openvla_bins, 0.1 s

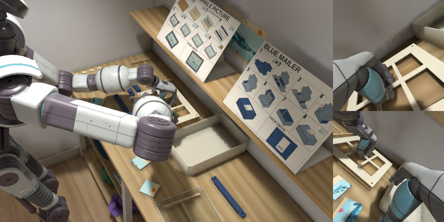R -26 78 1686, -7 73 68, 77 -40 49, 119, tips 21 -14 152, 30 130 154, 6 130 155. L 7 -44 1939, 0 73 68, -89 31 -33, 8, tips 21 -44 153, 34 -73 155, 9 -72 154. Base. Camera 1342, 5 -73 -68

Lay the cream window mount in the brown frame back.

128 128 128 128 128 128 255 128 128 128 128 128 128 128 128 128 128 129 127 128 128 128 0 128 128 128 128 128 128 128 128 128 128 128 128
